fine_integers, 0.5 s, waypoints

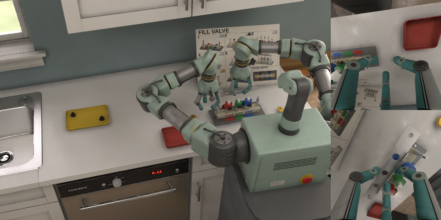R 524 -10 106, -1 0 -100, -100 -7 1, 37, tips 0 -23 149, 23 17 147, -23 17 146. L 424 169 134, 0 0 -100, -45 89 0, 40, tips 0 28 146, 24 -14 147, -24 -14 147. Base. Camera -803 542 1312, 72 -11 -69, -17 -99 -2
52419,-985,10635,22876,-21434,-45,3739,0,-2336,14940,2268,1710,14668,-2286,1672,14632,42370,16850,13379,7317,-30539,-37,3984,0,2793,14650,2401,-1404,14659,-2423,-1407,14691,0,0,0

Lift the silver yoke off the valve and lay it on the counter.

57176,-1994,3502,22953,-21461,19,2474,0,426,13230,2930,199,14473,-2905,310,14466,42366,16851,13371,7313,-30533,-29,3953,0,2774,14644,2434,-1348,14652,-2470,-1424,14687,49,6,10
